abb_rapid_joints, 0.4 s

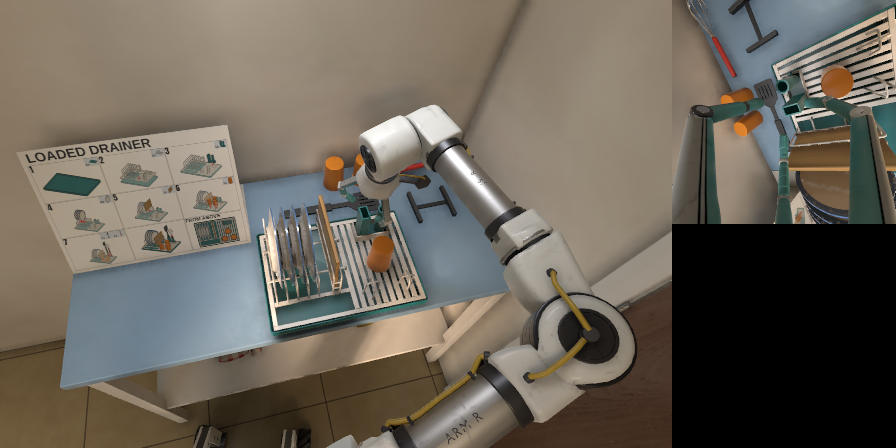R joints 126 59 -118 92 -85 74 68, 632 -324 167, 33 -3 -94, -76 59 -28, 69, tips 0 -41 199, 36 21 200, -35 20 199. Torso joints 305. Base. Camera 100 -231 899, 54 -2 -84, 4 -100 5
MoveAbsJ [126.4,58.5,-118.0,92.3,-85.4,73.7,67.5], vmax, fine, tool0;
g_MoveTo 69.0;
Set_thumb [0.0,-40.7,199.2];
Set_index [35.5,20.9,199.6];
Set_middle [-35.5,20.2,199.5];
Set_torso [305.1];
Set_base [0.0,0.0,0.0];

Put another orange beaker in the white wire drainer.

MoveAbsJ [118.5,44.3,-115.4,71.4,-78.1,69.3,49.6], vmax, fine, tool0;
g_MoveTo 69.6;
Set_thumb [0.0,-41.0,199.2];
Set_index [35.8,21.1,199.6];
Set_middle [-35.8,20.3,199.5];
Set_torso [306.1];
Set_base [-0.1,0.0,0.0];
